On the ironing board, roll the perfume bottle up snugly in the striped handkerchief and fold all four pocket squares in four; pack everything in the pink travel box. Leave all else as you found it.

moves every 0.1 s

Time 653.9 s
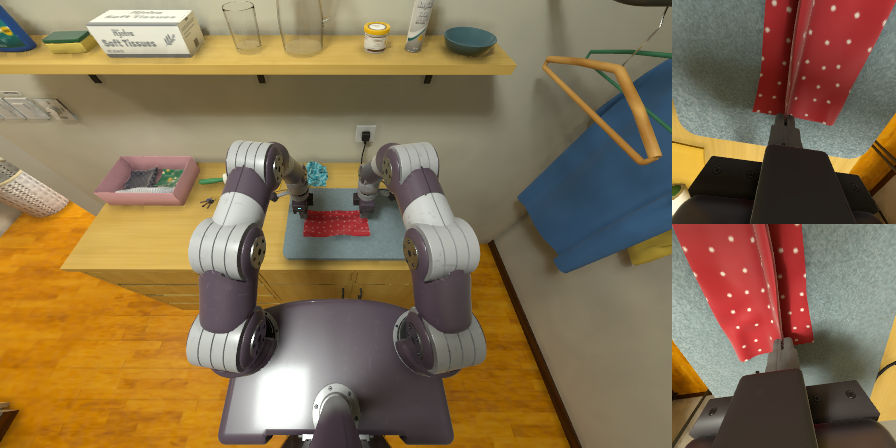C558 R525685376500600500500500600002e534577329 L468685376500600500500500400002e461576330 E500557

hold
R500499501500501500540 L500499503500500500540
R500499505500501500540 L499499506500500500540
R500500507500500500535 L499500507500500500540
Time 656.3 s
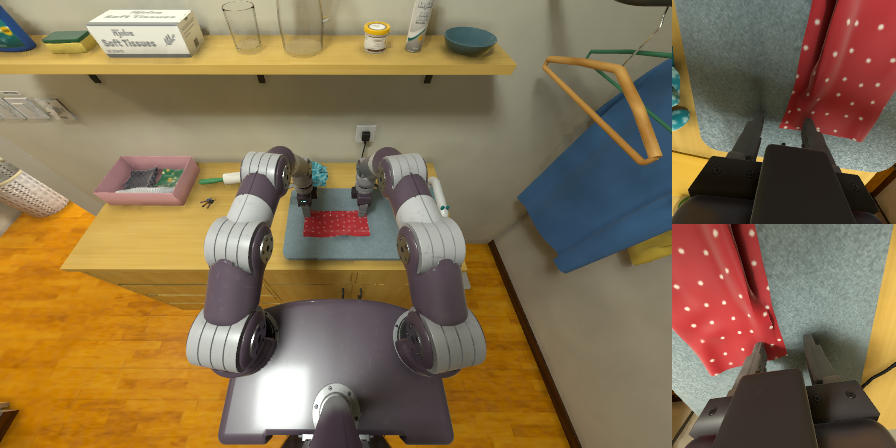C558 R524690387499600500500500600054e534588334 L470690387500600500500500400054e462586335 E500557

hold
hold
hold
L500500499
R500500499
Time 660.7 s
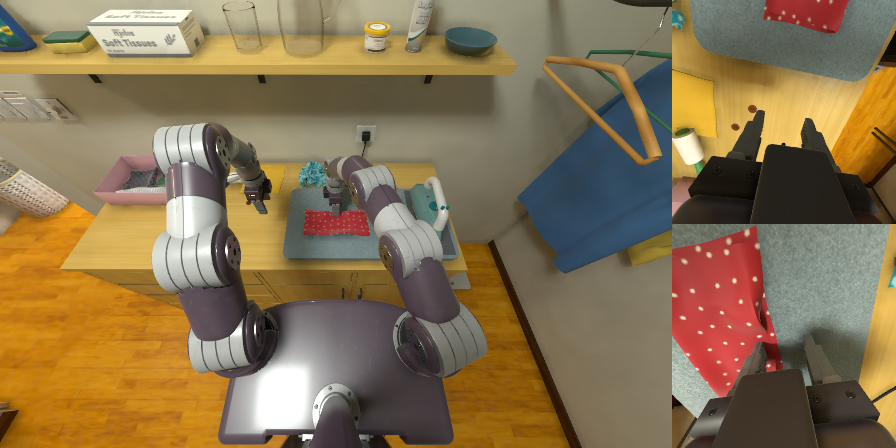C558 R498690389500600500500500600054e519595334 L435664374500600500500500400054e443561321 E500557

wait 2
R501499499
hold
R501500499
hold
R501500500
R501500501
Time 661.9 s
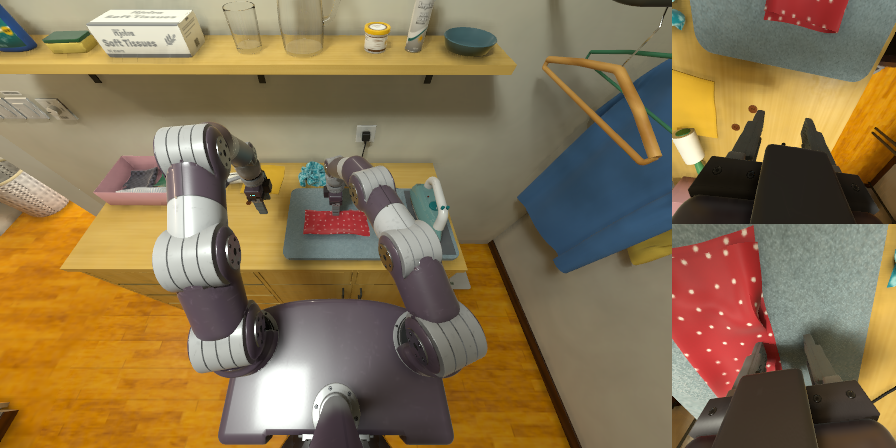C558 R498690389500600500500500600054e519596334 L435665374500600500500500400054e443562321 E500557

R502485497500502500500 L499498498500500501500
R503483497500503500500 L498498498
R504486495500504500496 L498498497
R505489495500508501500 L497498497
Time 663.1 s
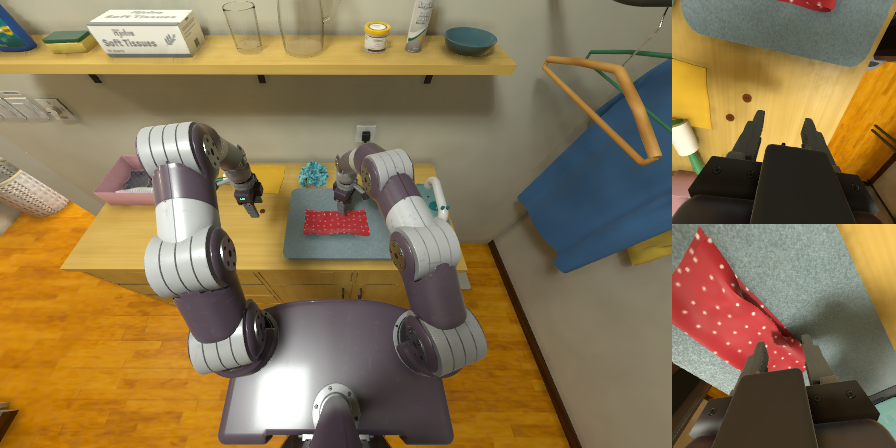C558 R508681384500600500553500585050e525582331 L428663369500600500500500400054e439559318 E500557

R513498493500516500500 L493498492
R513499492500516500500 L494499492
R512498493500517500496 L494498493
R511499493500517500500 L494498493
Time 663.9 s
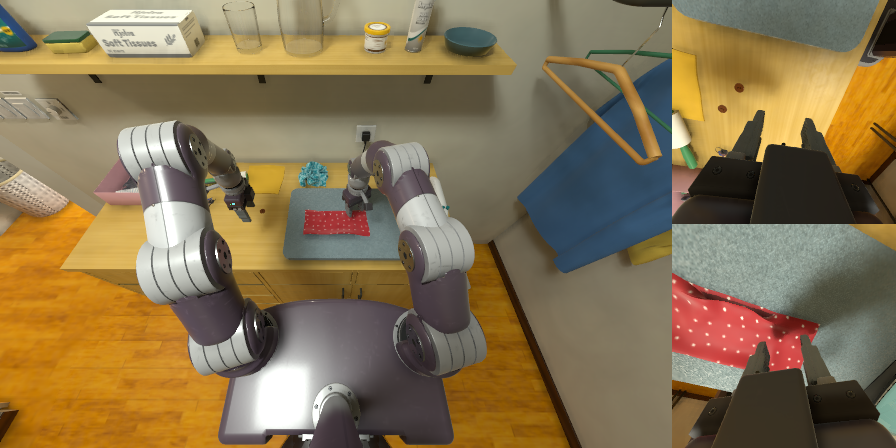C558 R517681378500600500588500548046e530577329 L423663364500600500500500400054e436557315 E500557

R511501492500517500500 L495498494
R511502492500516500500 L495498494
R511502492500516500500 L495498493
R510503492500517500500 L495498493
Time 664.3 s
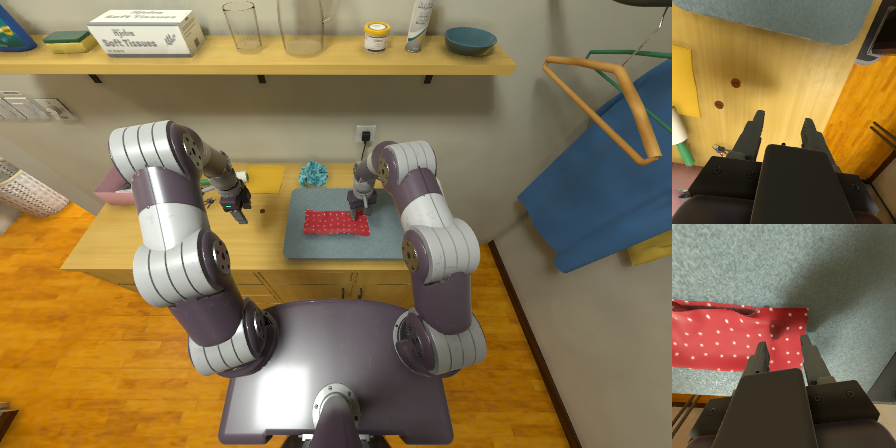C558 R521682375500600500597500525046e532575328 L420662361500600500500500400054e435556314 E500557

R510504491500517500500 L495498493
R511504491500517500500 L495498493
R510503492500516500500 L495498493
R506502495500510500500
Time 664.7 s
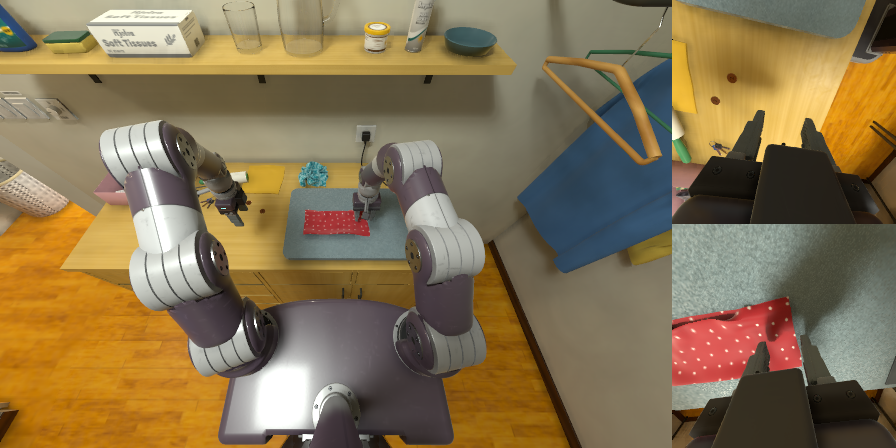C558 R525684373500600500600500501046e534574328 L418662359500600501500501400054e434555312 E500557

hold
hold
R501499499
R501500499
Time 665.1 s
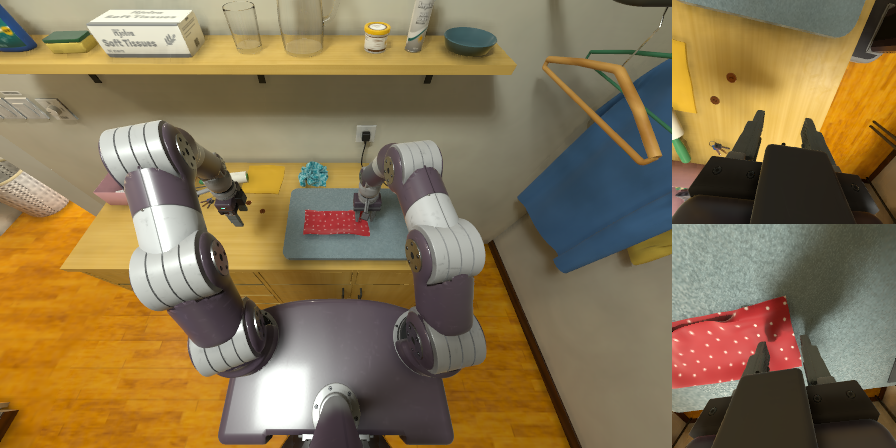C558 R526685372500600500600500500046e534574328 L418662359500600500500500400054e434555312 E500557

R501504500500499501500
R500509501500498502500
R500511501500498503500
R501510501500499503500
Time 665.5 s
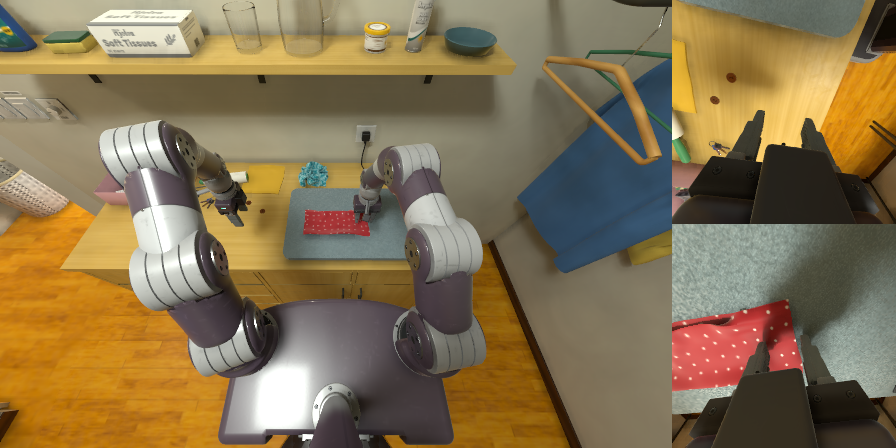C558 R525688373497600500600503502046e535577329 L418662359500600500500500400054e434555312 E500557

R501506500
hold
hold
R500500499
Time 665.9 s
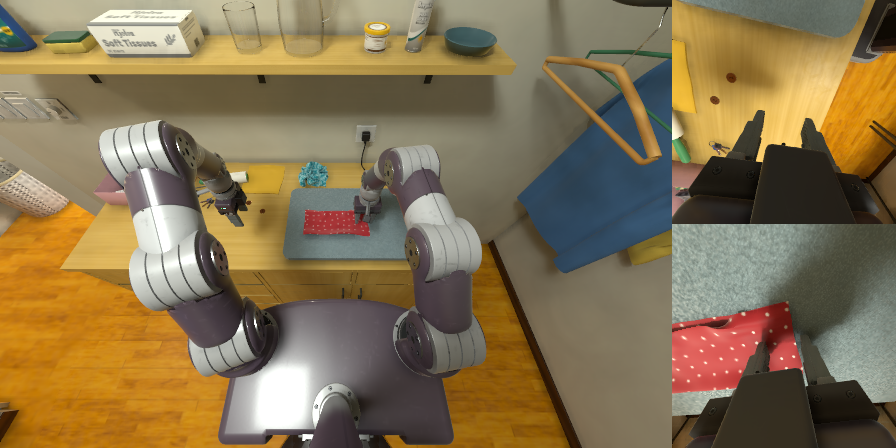C558 R526690373496600500600504502046e535578330 L418662359500600500500500400054e434555312 E500557

R501502499
R501503499
R501504499
R500504499
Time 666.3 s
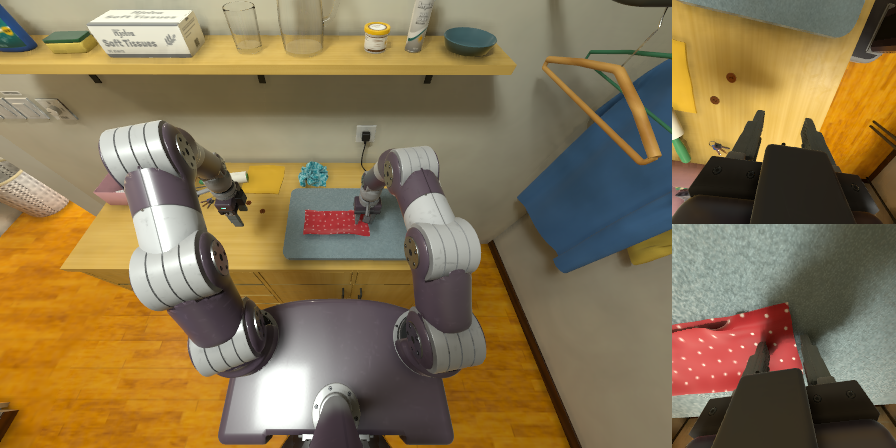C558 R526691374497600500600503502046e535579330 L418662359500600500500500400054e434555312 E500557

R500506499
R500505499500499501493
R499505499
R497504499500500501492 L500499500
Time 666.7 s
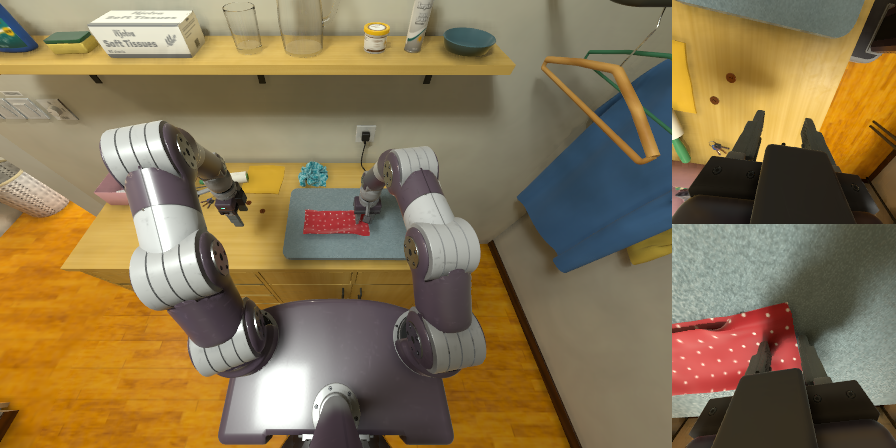C558 R525691374496600500600504503035e535580331 L418662360500600500500500400054e434555313 E500557

R495504499
R495504499500500500493
R494504499
R495504498500500500492
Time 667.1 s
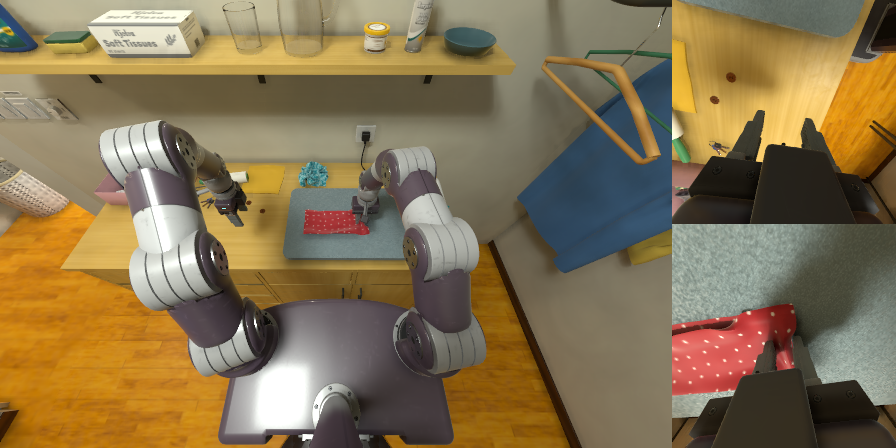C558 R523691374496600500600504503021e534580331 L418662359500600500500500400054e434555313 E500557

R495504498
R496504498500500500493
R496504498
R497504498500500500496
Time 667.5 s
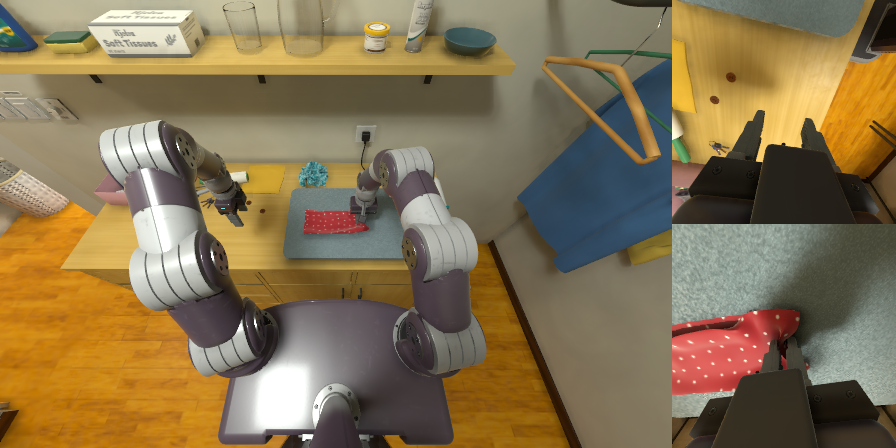C558 R522691374496600500600504503009e533580331 L418662359500600500500500400054e434555313 E500557

R496504498
R496504498
R495504498
R495504498
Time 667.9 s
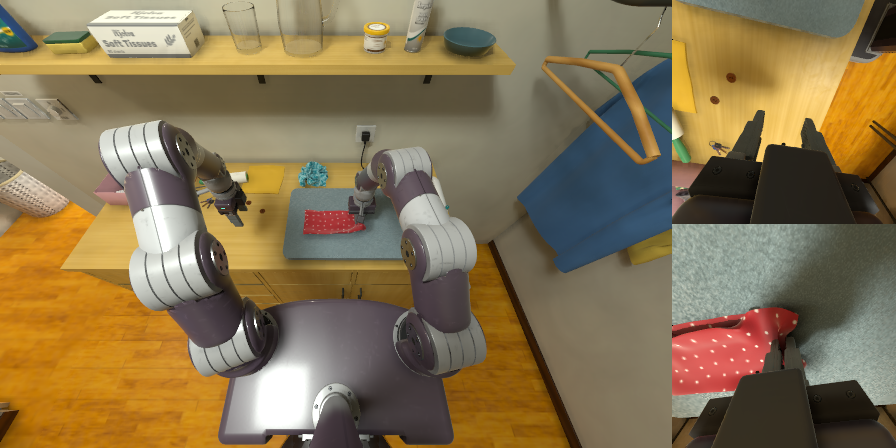C558 R520691374497600500600503502008e532580330 L417662359500600500500500400054e434555312 E500557

hold
R498504498
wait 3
R499503498
hold
R498501499
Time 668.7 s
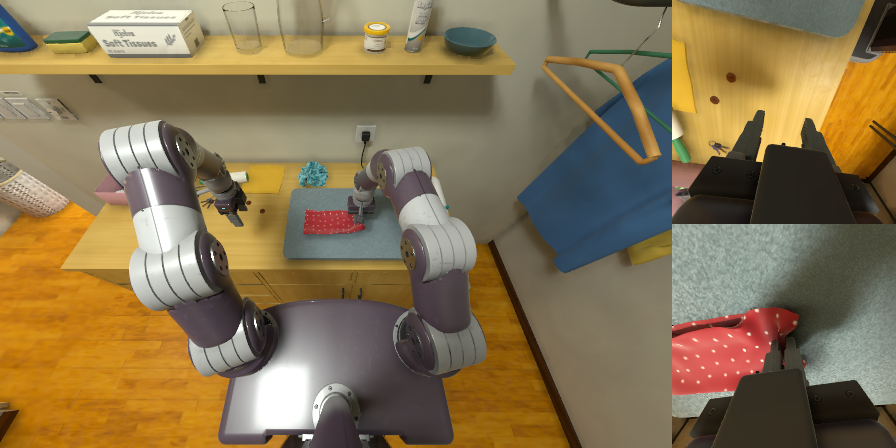C558 R520691374497600500600503502008e532580330 L417662359500600500500500400054e434555312 E500557

R497498499500500499500
R496495499501500497500
R495491499501501497495
R494488499500501499500
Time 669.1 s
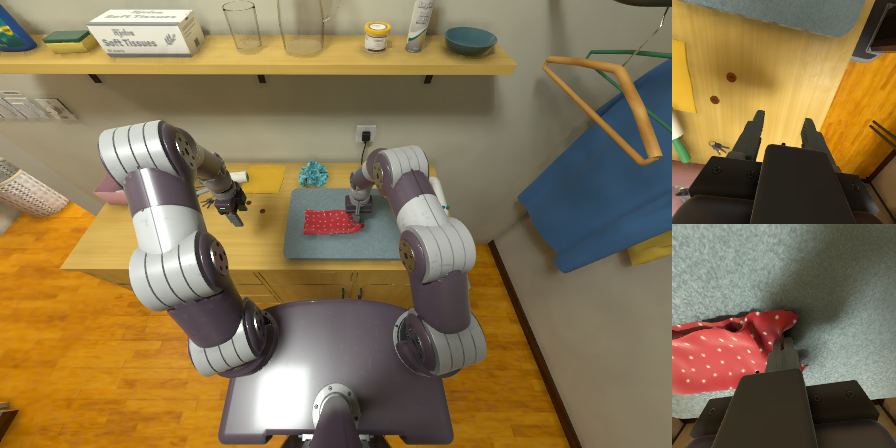C558 R518688373500600500600500502003e530578329 L418662359500600500500500400054e434555312 E500557

R494487498
R493487499
R492487499
R491486499
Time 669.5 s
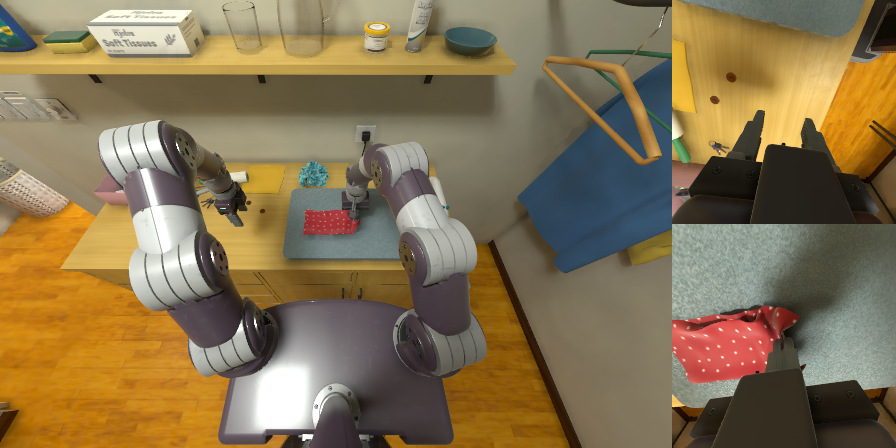C558 R515683373500600500600500502003e528575327 L418662359500600500500500400054e434555312 E500557

R489484499 L501499499
R486483499
R484484499
R483486499
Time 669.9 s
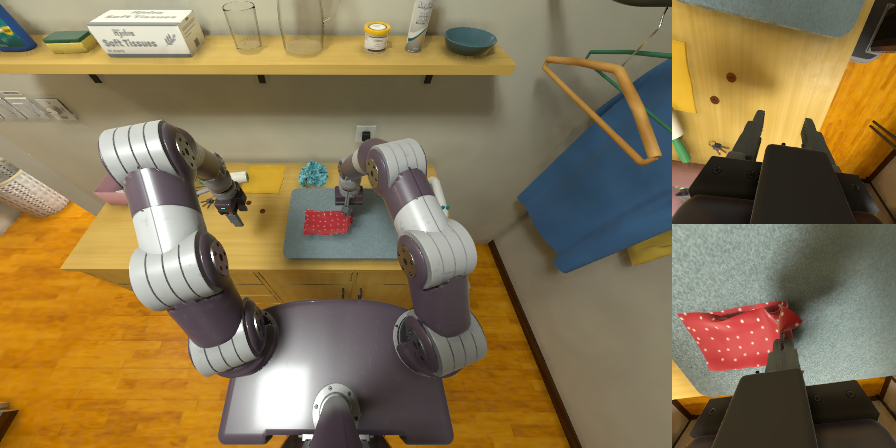C558 R508676373500600500600500502003e526572325 L418662359500600500500500400054e434555312 E500557

R481489499
R481492499
R480495499
R481497499
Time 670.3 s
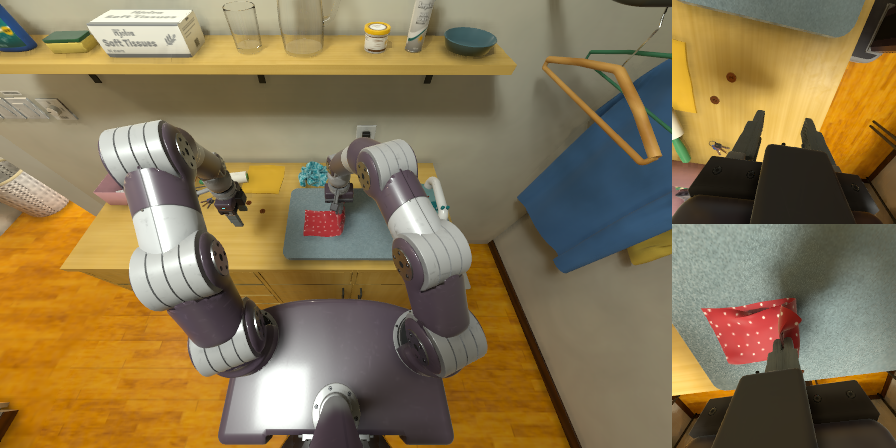C558 R499673373500600500600500502003e521572324 L418662359500600500500500400054e434555312 E500557

R488498499
hold
hold
hold
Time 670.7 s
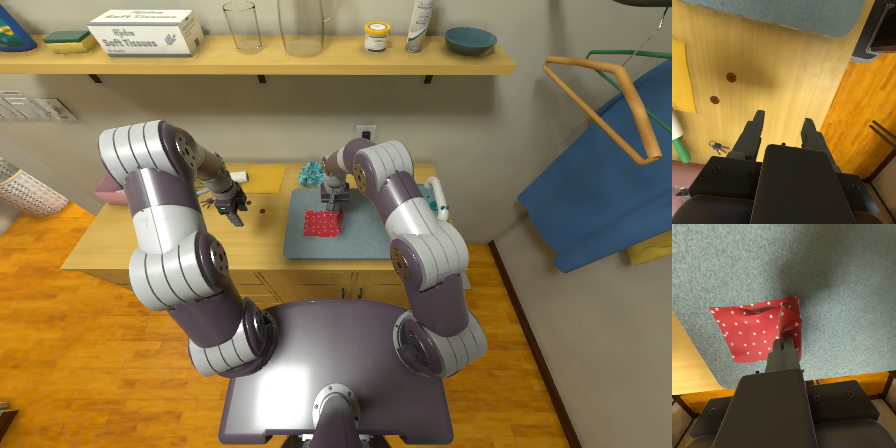C558 R497673373500600500600500502003e520572323 L418662359500600500500500400054e434555312 E500557

hold
R493501500500500499500
R485502500500500498500
R482503500501500498500
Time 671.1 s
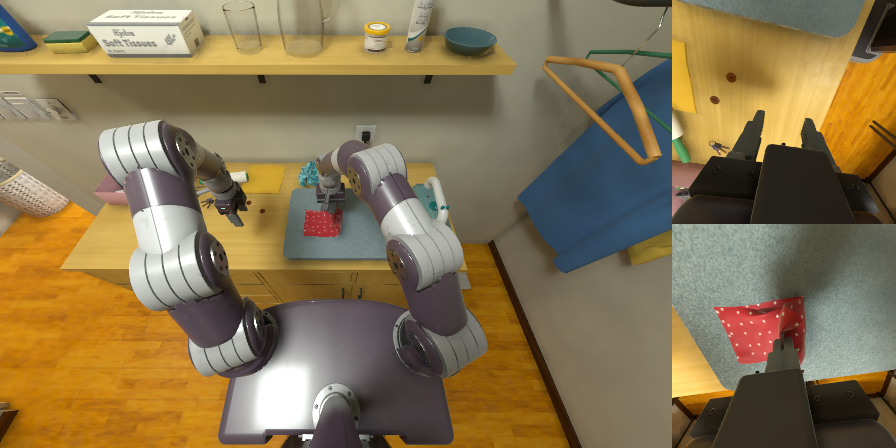C558 R493674374502600500600498502003e517574324 L418662359500600500500500400054e434555312 E500557

R482504499501500498500
R482507499501500497500
R482509499500500497500
R483511500500500497500
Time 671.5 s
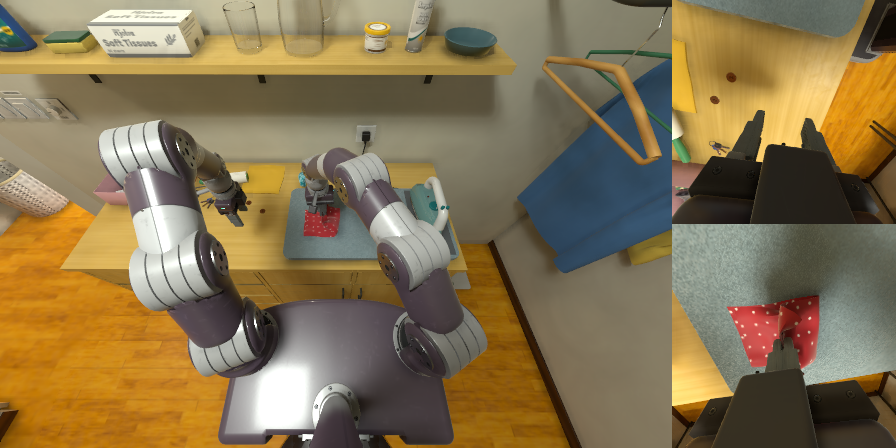C558 R485677374506600500600494502003e511580324 L418662359500600500500500400054e434555312 E500557

R485512499500500497500
R487510499501500498500
R490509499501500499500
R491508498500500499500
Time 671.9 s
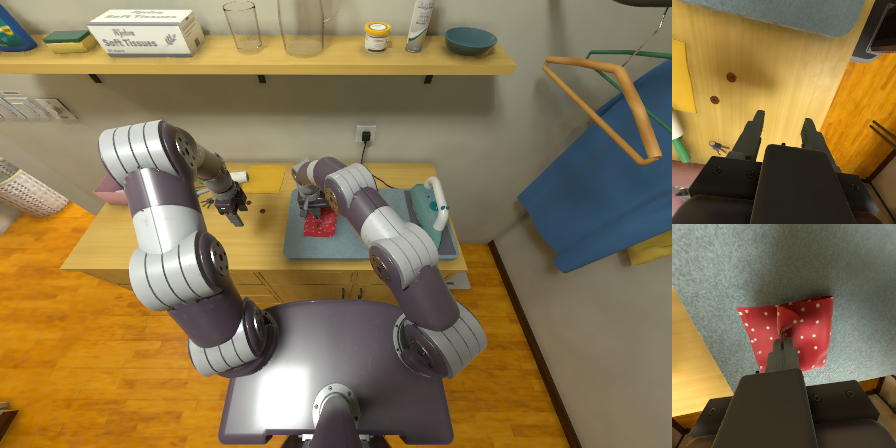C558 R480682374510600500599490502003e507587325 L418662359500600500500500400054e434555312 E500557

R492508499500500499500
R493507500501500499500e492509503 Le500502501
R495507499501500499500e493506503 Le500503501
Re496504501
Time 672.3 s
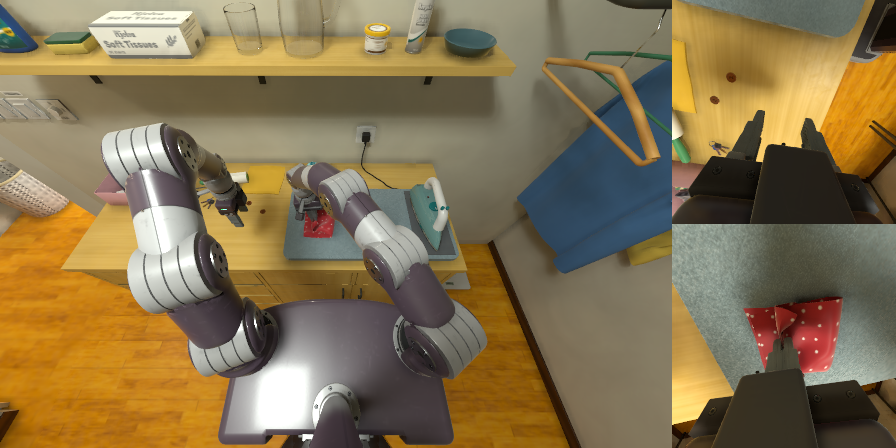C558 R477686374512599500599488502003e503591325 L418662359500600500500500400054e434556312 E500557

R501501498500500500500
R501498499
hold
hold
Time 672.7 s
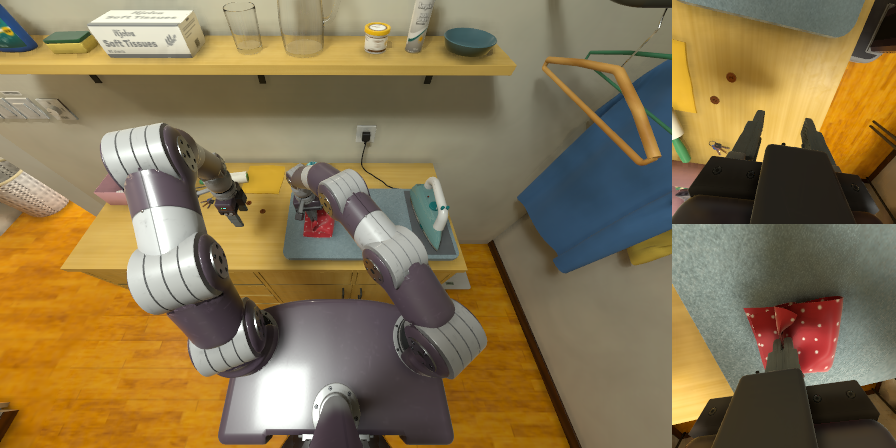C558 R476686374512599500599488502003e503591325 L418662359500600500500500400054e434556311 E500557

R499499499500500501531
R497499499500500502500
R497499499500500503500
R499498499500500504539
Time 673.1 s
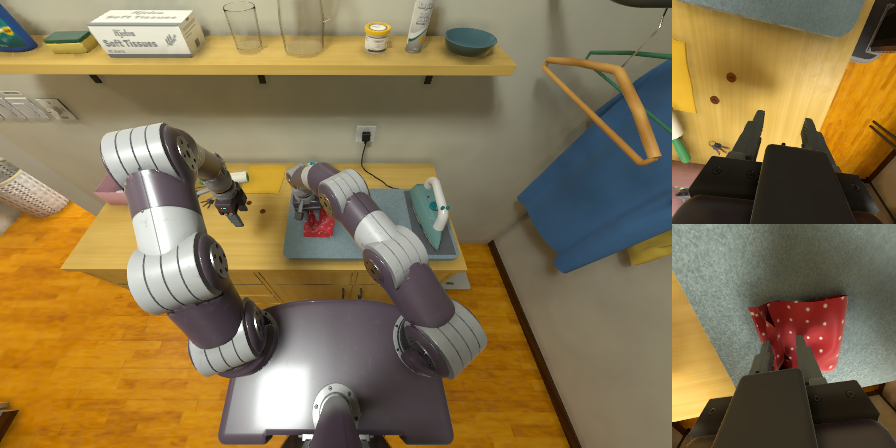C558 R475686374509600500600491502047e503591325 L418662359500600500500500400054e435556311 E500557

R500498499500500504500
R500498499500500505500
R501498499500500505500
R502498499500500504500
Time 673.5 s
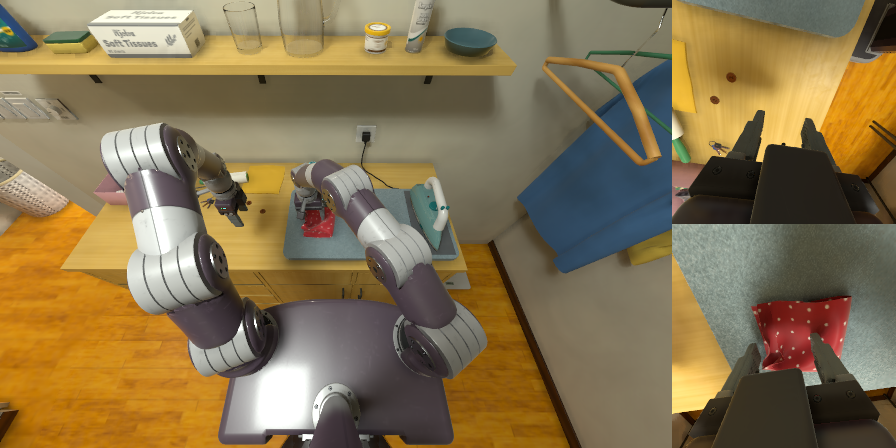C558 R475685374502600500600498502073e505589326 L418662359500600500500500400054e434556311 E500557

R502498499500500503500
hold
hold
hold
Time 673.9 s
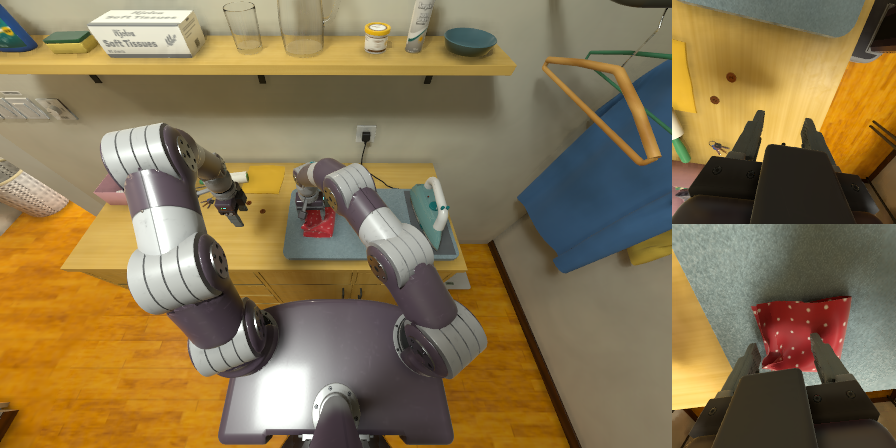C558 R475685374500600500600500502073e506588326 L418662359500600500500500400054e434556311 E500557

R501490499
R501481500
R501478501
R501479501
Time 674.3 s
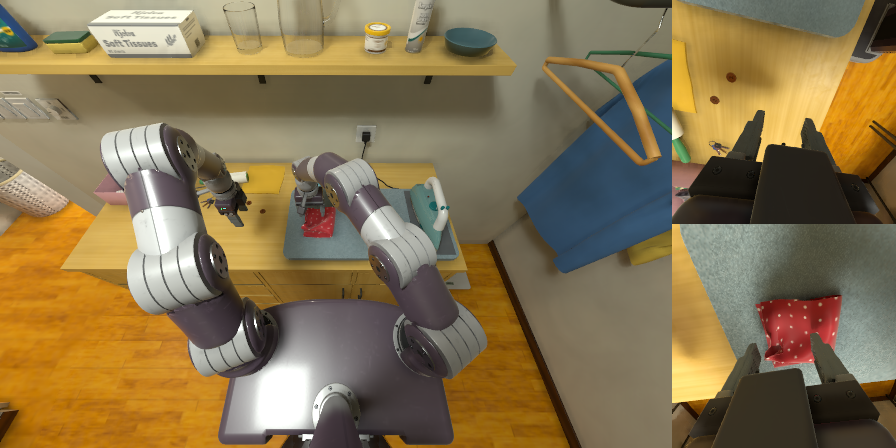C558 R475678374500600500600500502073e507584325 L418662359500600500500500400054e434556311 E500557

R501487500
R501495499
hold
hold
R499502497500499500460
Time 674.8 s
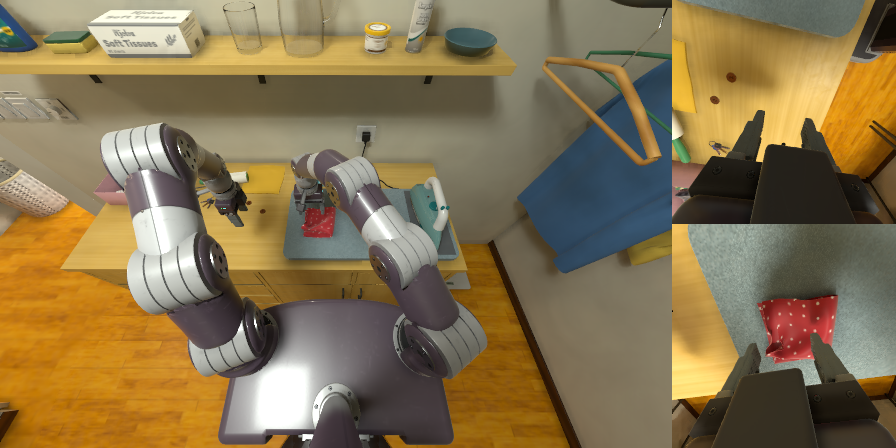C558 R475676375500600500600500502073e507582324 L418662359500600500500500400054e434556311 E500557

R497505494500499500460
R497506493500500500460
R497506493500500500460
R496506493
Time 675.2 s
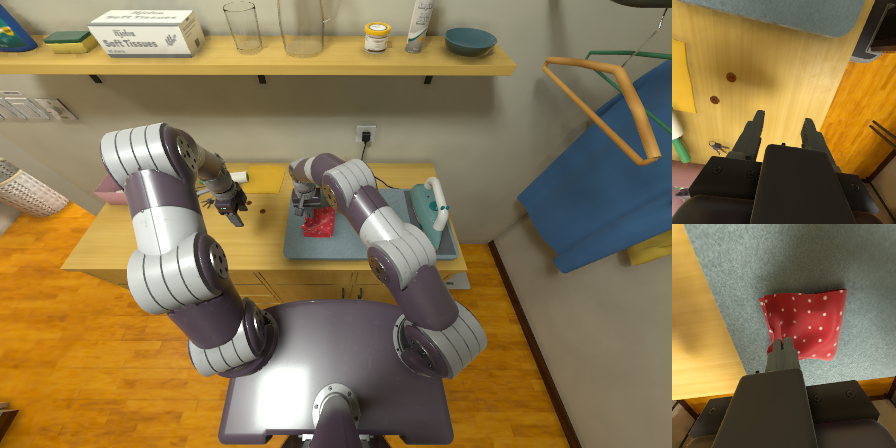C558 R473679372501600500600499502000e506583324 L418662359500600500500500400054e434556311 E500557

R496506493
R496506493
R497506492
R499506493
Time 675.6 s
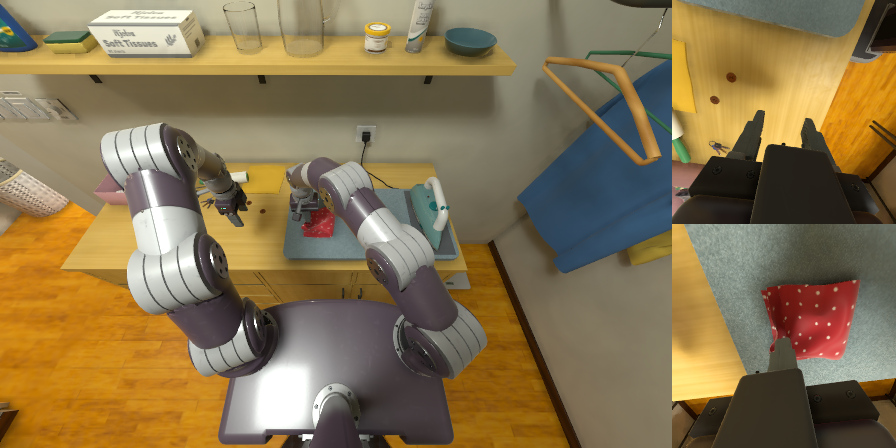C558 R471682369501600500600499503000e504584323 L418662359500600500500500400054e434556311 E500557

R500507495
R501507495
R501507495
R501506494
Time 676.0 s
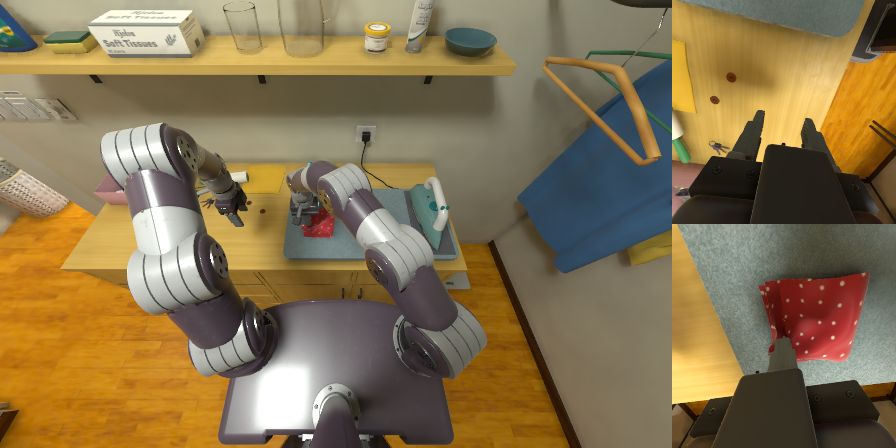C558 R471685368501600500600499502000e503585323 L418662359500600500500500400054e434556311 E500557

R501505493
R501505493
R501505493
R501505493
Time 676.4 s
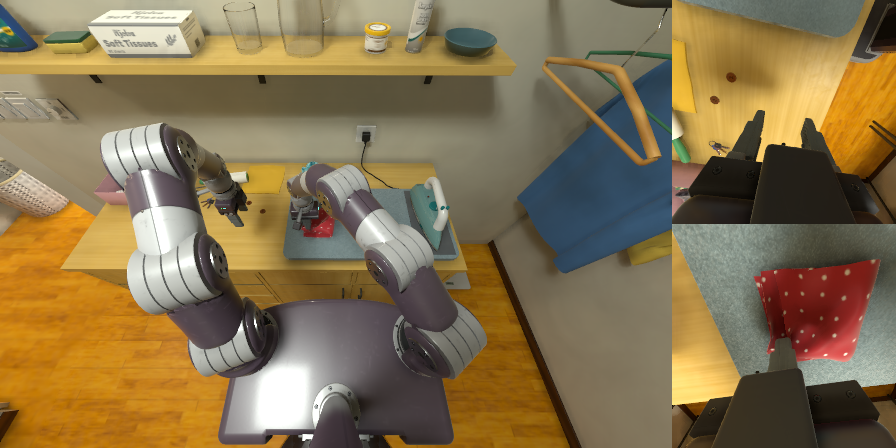C558 R471688365501600500600499502000e503586322 L418662359500600500500500400054e434556311 E500557

R500504493
hold
hold
R502499499500500501500
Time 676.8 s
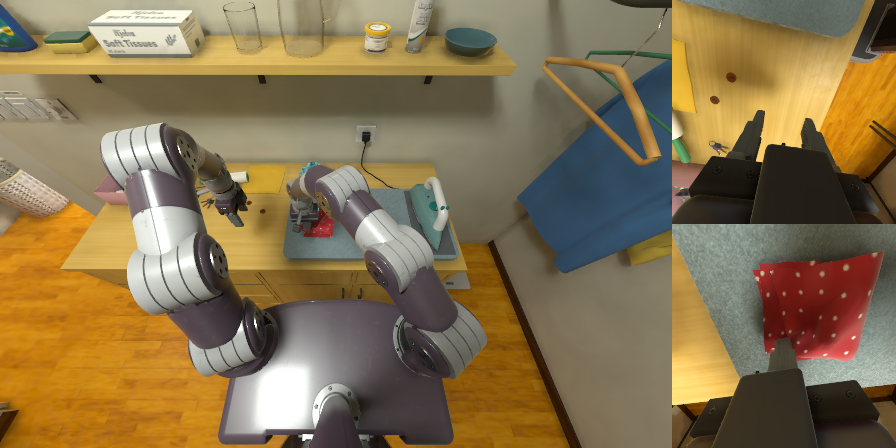C558 R471689364500600500600500502000e502586322 L418662359500600500500500400054e434556312 E500557

hold
hold
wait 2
R500500499
R501501499
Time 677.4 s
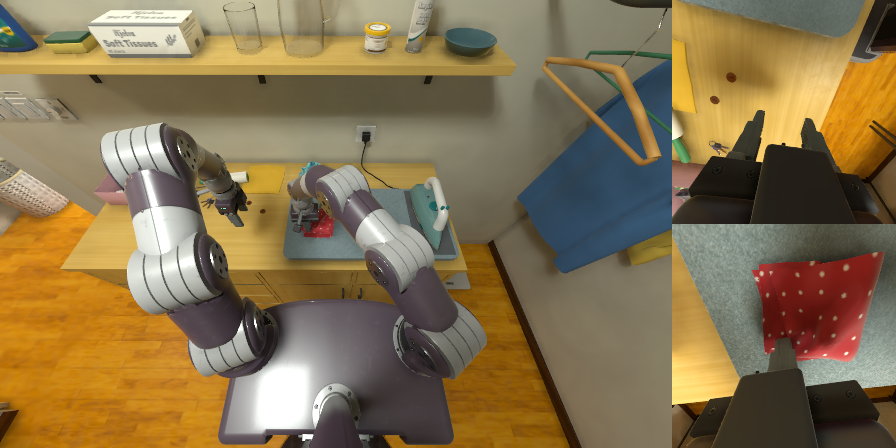C558 R471689364500600500600500502000e503586322 L418662359500600500500500400054e434556312 E500557

R501501499
R501501498
R501501496
R502501495
